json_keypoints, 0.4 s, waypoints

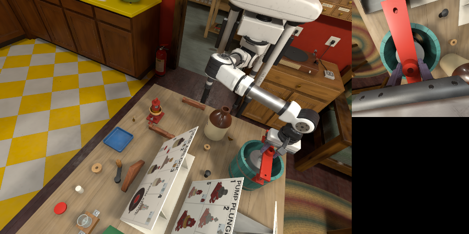R 722 200 1002, 0 0 -100, -9 -100 0, 40. Base. Camera 1208 -119 1613, -62 -14 -77, -35 93 11
{"arm": {"points": [722.7, 199.3, 1122.3, 725.0, 229.5, 1002.4, 719.7, 169.9, 1002.2]}, "base": [0.0, 0.0, 0.000]}

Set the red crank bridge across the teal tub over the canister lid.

{"arm": {"points": [722.8, 199.3, 1089.8, 724.7, 224.7, 969.9, 720.3, 175.1, 969.7]}, "base": [-0.2, 0.1, 0.000]}
